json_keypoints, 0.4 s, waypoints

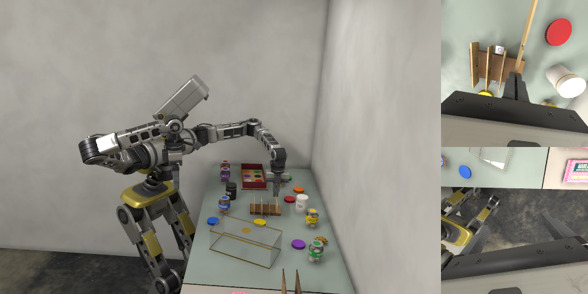R 350 -233 340, 0 0 -100, 76 -65 0, 110. L 448 339 87, 0 0 -100, 82 57 0, 2. Base. Camera 1273 -1096 938, -59 72 -35, 77 64 2
{"right": {"points": [349.4, -232.7, 460.2, 300.3, -190.8, 340.0, 399.5, -274.7, 340.5]}, "left": {"points": [448.3, 339.6, 207.0, 457.6, 345.7, 86.9, 439.3, 332.9, 87.0]}, "base": [0.0, 0.0, 0.000]}

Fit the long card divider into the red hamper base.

{"right": {"points": [349.1, -232.3, 460.4, 300.0, -190.5, 340.1, 399.3, -274.4, 340.7]}, "left": {"points": [323.5, 435.6, 216.5, 331.8, 440.3, 96.5, 314.4, 430.4, 96.6]}, "base": [-0.2, 0.0, 0.000]}
